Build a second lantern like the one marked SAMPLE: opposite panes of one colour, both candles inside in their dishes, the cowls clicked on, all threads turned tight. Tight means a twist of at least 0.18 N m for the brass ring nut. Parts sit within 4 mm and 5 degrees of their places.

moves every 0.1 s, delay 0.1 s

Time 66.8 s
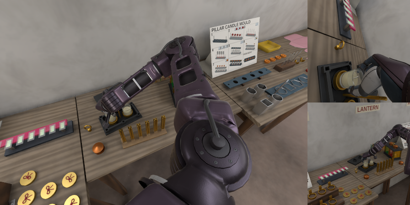C550 R447627342510596525409499541026t513511604i513562605m505538553r492535547l482535543e520554343 E444550

R500505499
R500506499
R500506499
R500506499
R500506499
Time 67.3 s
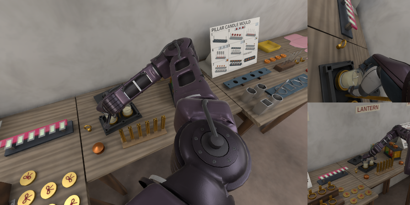C550 R447630342510596524409499541026t513511604i513562605m505538553r492535547l482535543e520555343 E444550

R500504499
hold
hold
Rt501510499i500491498
R500499499t500499500i500499500
R500498499t500498500i500502500
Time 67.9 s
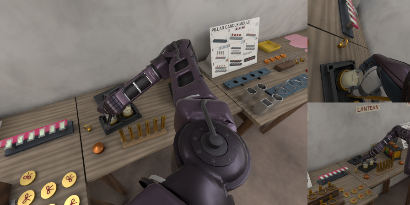C550 R447631342510596524409499541027t513511604i513562605m505538553r492535547l482535543e519556343 E444550

R500496499t500496500i501504500
R500490499t500492500i500512500m500499502r500500501l500500501
R500484499m500500505r500498503l500500503
R500487499t500498500i499507500m500500506r500499505l500499503
Rt500502500m500500505l501498505
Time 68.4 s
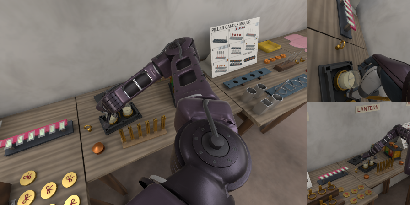C550 R447627342510596524409499541040t513502604i513574606m505537556r492534549l481535544e521555343 E444550

Rm500500505r500500502l500499503
Ri500499500r500500502
Rl500500501
R500492498m500500501r500500502
R500479498r500500502e505489500
